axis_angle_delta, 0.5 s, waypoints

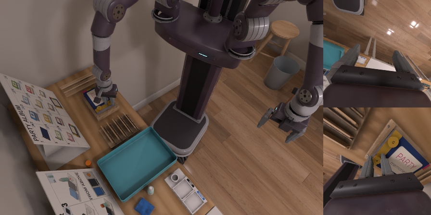R 448 -247 866, 0 0 -100, 50 -87 0, 24. L 302 453 1110, 0 0 -100, 0 100 0, 94. Base. Camera 836 280 1765, -48 -27 -83, -56 83 6

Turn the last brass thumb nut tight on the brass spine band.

right position: 0.0 0.0 0.0; rotation: 0.00 0.00 -1.00 12.8; gripper: 0.0
left position: 0.0 0.0 0.0
base: 0.0 0.0 0.0
